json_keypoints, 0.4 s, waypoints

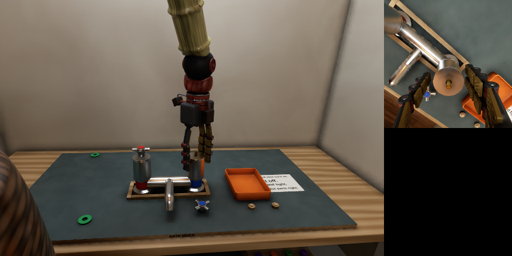R 622 -219 118, 1 0 -100, 84 -54 1, 68. Base. Camera -3 -287 448, 93 12 -34, 14 -99 3
{"arm": {"points": [621.0, -218.7, 237.5, 584.9, -195.0, 117.2, 658.8, -242.8, 117.8]}, "base": [0.0, 0.0, 0.000]}

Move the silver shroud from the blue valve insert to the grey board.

{"arm": {"points": [622.0, -218.7, 237.1, 602.4, -205.7, 117.0, 642.7, -231.7, 117.2]}, "base": [0.2, 0.0, 0.000]}
